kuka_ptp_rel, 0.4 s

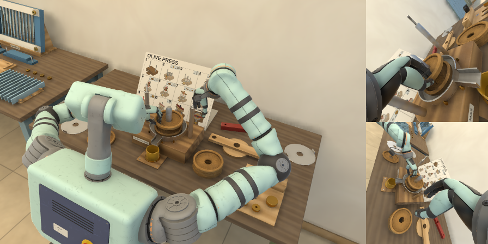R joints 98 59 -33 105 130 -112 57, 498 -100 1118, 0 0 -100, 64 77 0, 44, tips 13 11 105, 18 68 106, 3 68 105. L joints 62 64 -38 115 75 -59 40, 578 134 912, 25 -19 -95, -73 61 -32, 3, tips 13 -34 103, 19 -50 105, 6 -50 104. Torso joints 153. Base. Camera -274 -411 1720, 70 34 -62, 47 -88 5

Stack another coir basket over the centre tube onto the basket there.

R: GRIP(44.3)
L: PTP_REL {A1 -3.02, A2 -1.30, A3 -0.65, A4 -0.69, A5 -3.71, A6 2.59, A7 -1.34}
L: GRIP(0.0)
